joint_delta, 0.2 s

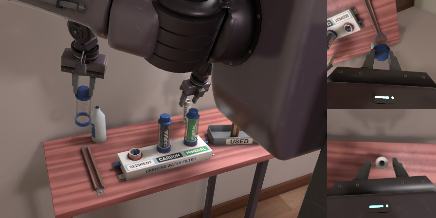R joints 68 18 -97 44 -43 -12 -73, 689 -166 107, 40 4 -92, 10 -99 0, 55. L joints 113 57 -123 110 -64 -9 116, 526 280 311, 32 4 -95, 38 91 17, 32. Torso joints 915. Base. Camera -275 414 696, 78 -38 -49, -42 -91 4

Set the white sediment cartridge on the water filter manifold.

R491479496458513514487500 L501501500502499499501468 B500500500
